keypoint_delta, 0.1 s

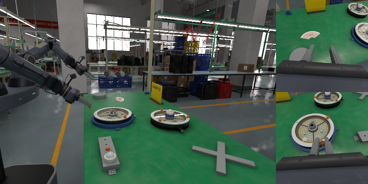R -256 261 816, 80 56 21, 26 -1 -97, 14. L -371 181 1281, 81 59 -4, -6 1 -100, 45. Base. Camera 385, 1 22 97, 100 -3 0

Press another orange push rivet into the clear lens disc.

R487516526497501500492501528 L500500500 B500500500
